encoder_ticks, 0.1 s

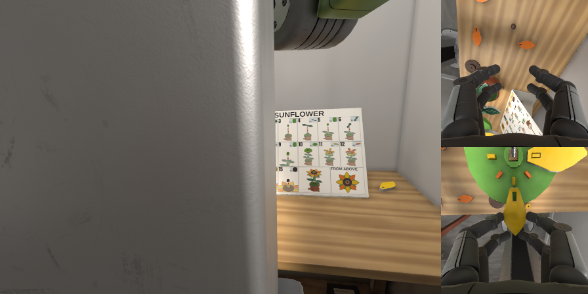R joints -39 -32 92 49 125 141 -106, 374 36 289, 0 0 -100, 0 -100 0, 34, tips 18 -24 147, 18 26 146, -18 14 144, -18 -15 143. L joints 9 5 65 37 51 -136 -123, 564 274 281, 0 0 -100, 97 26 0, 48, tips 19 32 147, 18 -32 147, -18 -32 146, -18 32 146. Torso joints 824. Base. Camera -217 -128 402, 94 24 -26, 23 -97 -7
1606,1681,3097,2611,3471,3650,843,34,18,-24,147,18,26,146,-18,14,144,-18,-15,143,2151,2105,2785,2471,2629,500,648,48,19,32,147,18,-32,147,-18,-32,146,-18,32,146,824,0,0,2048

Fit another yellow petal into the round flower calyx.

1610,1693,3086,2609,3477,3643,847,20,18,-16,144,18,15,144,-18,15,143,-18,-15,143,2151,2106,2785,2471,2629,500,648,49,19,33,147,18,-33,147,-18,-32,146,-18,32,147,824,0,0,2048
